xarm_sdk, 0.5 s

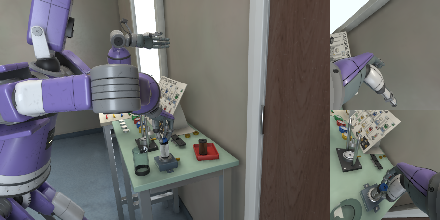R 440 56 118, 0 0 -100, 63 77 0, 19, tips 14 30 123, 24 64 125, 6 64 124, -10 42 56. L 483 400 498, 94 -33 3, -32 -90 28, 96, tips 15 12 123, 21 -106 124, 4 -106 125, -13 -107 122. Base. Camera 442 -757 473, 1 96 -28, 100 -4 -8
right.set_servo_cartesian([440.0, 56.3, 117.6, -179.9, -0.1, 140.8])
right.set_gripper_position(167)
right.move_thumb(14.2, 30.5, 123.2)
right.move_index(24.2, 64.2, 124.6)
right.move_middle(5.7, 64.4, 124.4)
right.move_ring(-9.9, 42.5, 56.1)
left.set_servo_cartesian([483.2, 400.1, 498.2, 83.2, -73.6, 77.4])
left.set_gripper_position(850)
left.move_thumb(15.0, 12.0, 123.1)
left.move_index(21.1, -105.6, 124.2)
left.move_middle(4.0, -106.2, 125.3)
left.move_ring(-12.6, -106.9, 121.5)
base.move(0.0, 0.0, 0.0)

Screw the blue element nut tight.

right.set_servo_cartesian([441.9, 56.9, 117.7, -179.9, 0.1, 82.0])
right.set_gripper_position(35)
right.move_thumb(19.2, 55.5, 114.2)
right.move_index(21.2, 52.1, 120.6)
right.move_middle(5.6, 52.1, 119.6)
right.move_ring(-9.9, 43.0, 56.1)
left.set_servo_cartesian([482.7, 400.2, 498.5, 83.2, -73.6, 77.5])
base.move(-0.1, -0.1, 0.0)
